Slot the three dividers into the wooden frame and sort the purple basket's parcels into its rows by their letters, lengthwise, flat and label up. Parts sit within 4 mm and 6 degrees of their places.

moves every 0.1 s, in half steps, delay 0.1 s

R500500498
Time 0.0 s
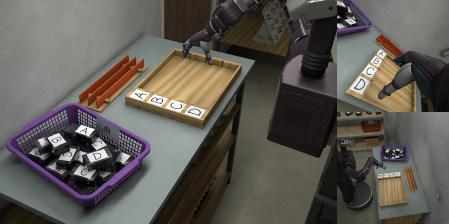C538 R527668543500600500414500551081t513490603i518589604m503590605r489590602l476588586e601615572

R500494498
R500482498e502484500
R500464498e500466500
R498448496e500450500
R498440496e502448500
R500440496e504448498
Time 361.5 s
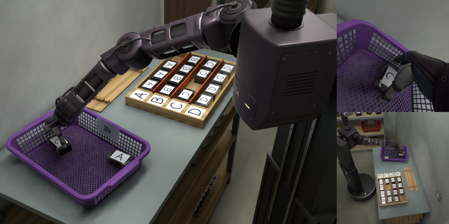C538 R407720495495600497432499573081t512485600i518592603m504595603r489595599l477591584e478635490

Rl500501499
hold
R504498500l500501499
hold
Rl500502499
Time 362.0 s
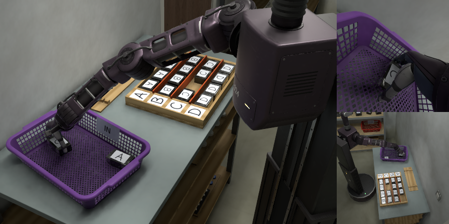C538 R407723495495600497431498573081t512485600i518592603m504595603r489595599l477591584e479639487

Rt500505503i500492503m500494503r500495503l500494504
hold
Ri500494502m500494502r500494502
Rt500505502i500496500m500494500r500494501l500497502
Rt500505502i500499500r500495500l500496502
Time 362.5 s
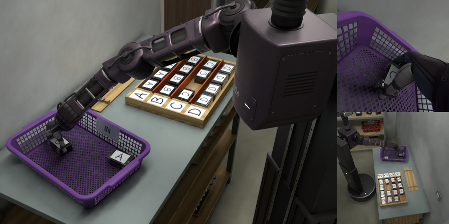C538 R407723495495600497432498573081t512489603i518584606m504588606r489589602l477585587e479639487

Rt501500500i500503499m500495500r500495500
Rm500495500r500495500l500497502
Rm500495500r500495500l500497501
Rt500503501m499500500l500499501
Rt499510503i500499500m499500500
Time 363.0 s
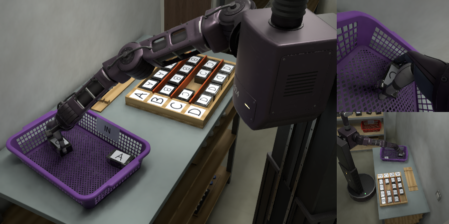C538 R407723496495600497432498573081t513488603i518585606m504582605r489582602l477578590e479639487

Rt499516504i500496501m500498500
Rt500519504i500495501m500496500r500497500
R502488500m501495500
R500470498t500517503
R500450498i500495501r501496501
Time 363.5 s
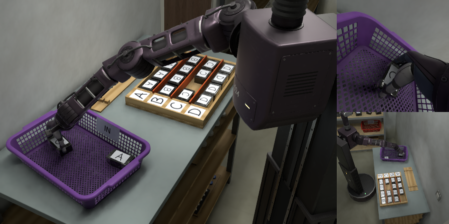C538 R407722496495600497432498573080t513491604i518583606m503582605r489582602l477580590e479638487

R502436498500500502500r501495501
R504444498
R504466498r500496500
hold
hold
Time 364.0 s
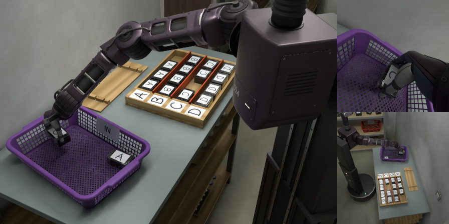C538 R407712495494600497432498573079t513491604i518583606m504582605r489582602l477580590e478628497

hold
hold
R502498498
Re511518507
Re519530514
Re523538514
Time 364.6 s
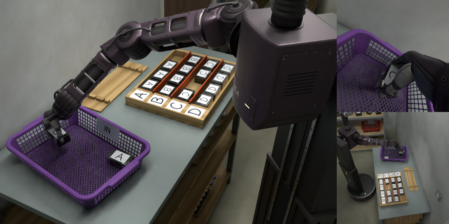C538 R407712495494600497431498573079t513491604i518583606m504582605r489582602l477580590e478629497

R502498500e521536510
Re521536506
Re520536504
Re520534500
R502496498e520536498
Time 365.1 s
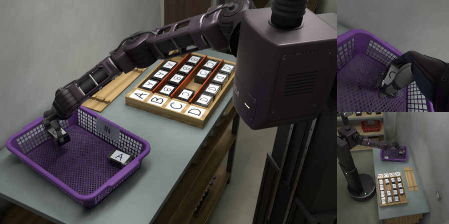C538 R407712495494600497431498573079t513491604i518583606m504582605r489582602l477580590e484639500

Re519536494
Re519536490
Re518536486
Re518536484
R502498500e516536480
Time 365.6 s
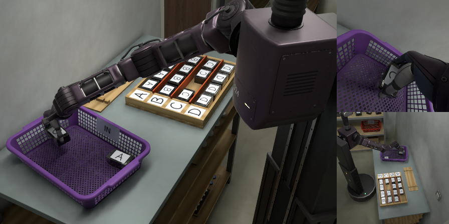C538 R407712495495600497431499573079t513491604i518583606m504582605r489582602l477580590e488645498

Re517534476
Re515532471
Re513530469
Re512528465
Re510526463
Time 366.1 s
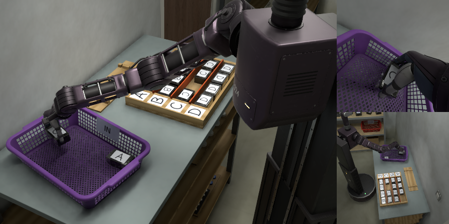C538 R407712495494600497431499573079t513491604i518583606m504582605r489582602l477580590e492653492

R502498498502500500500e508522461
Re506518462
R502498500t500515504i500497501m499496501r501495501
hold
R502498500
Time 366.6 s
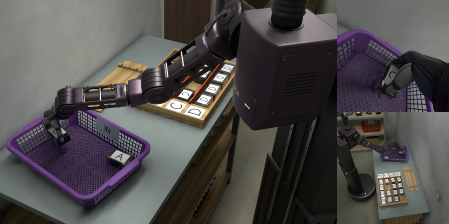C538 R407712495495600497431499573079t513491604i518583606m503582605r489582602l477580590e493658484

Rt499515503i500496501r500496501
hold
R502492498
R504472500t498514503i500495501m500495500r501497500
R507448509500504502500
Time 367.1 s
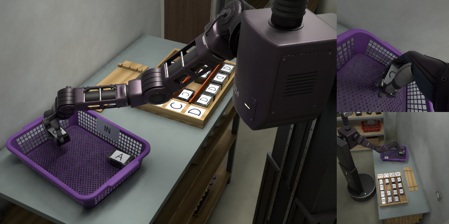C538 R407712495495600497431498573079t514491604i518584606m503582606r489582602l477580590e494658484

R519428530498510502500
R533424554498514504500
R551444586495522506500
R565472607493528509500
R574494622493534509500
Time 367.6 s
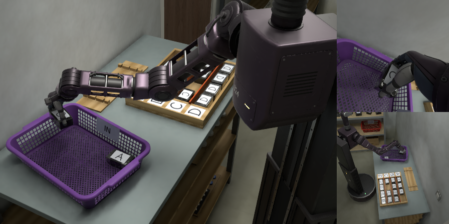C538 R412698505492600496438498578079t514491604i518583606m503582606r490582602l477580590e499660492

R575500629495534510500
R577504625497534510500
R580506621497534512500
R588508616497534512500
R595508610497534510500
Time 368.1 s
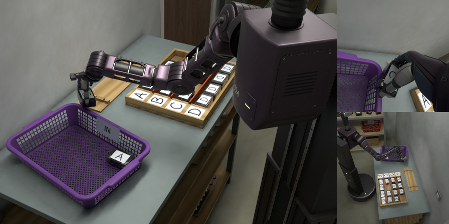C538 R431699537481598495464498593079t513491604i518583606m503582606r490582602l477580590e517664507

R604508601497534510500
R609506592499534512500e582508527
R618506583499534512500
R625506575501534510500t497514503m501495500r500496501
R630508566501534510500
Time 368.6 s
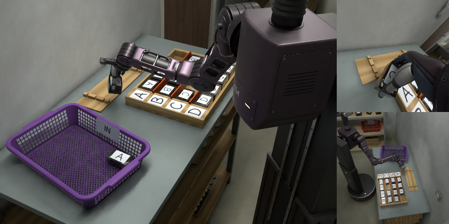C538 R453700558472596498488498599079t513491604i518583606m503583606r490582602l477580590e533666512

R635508558501532510500
R638508549501532510500e594508486
R638508543501530510500t500513503r500497500e592504482
R639506537503530510500e589502475
R639506535503530508500e584500469
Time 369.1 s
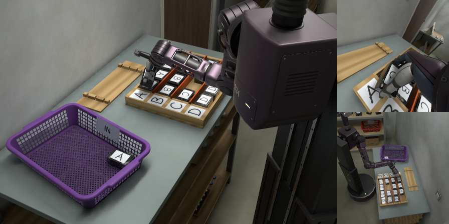C538 R484702572464593507514498599080t512491604i518583606m503583605r489583602l477580590e555669509

R641506533503530508500e578498466
R639508533503528508500r500496501e572494467
R631508532503526508500e563492470
R616508528503524506500e551490475
R586512519504520504500
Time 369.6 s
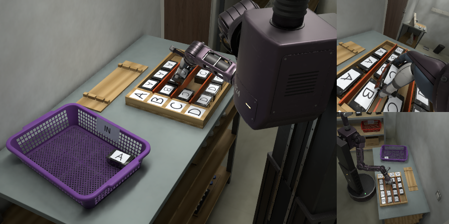C538 R517704581460590517536499593079t513491604i518583606m503583605r489583602l477580590e573668501

R553516510502512502500
R524512502
R508504501502502500500
hold
hold
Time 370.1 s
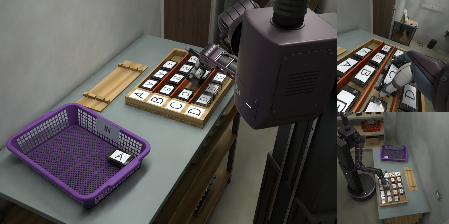C538 R530707584459589522545498589079t513491604i518583606m503583605r489583603l477580590e578667498

Rt501513503m500495500r501497500
hold
hold
hold
hold
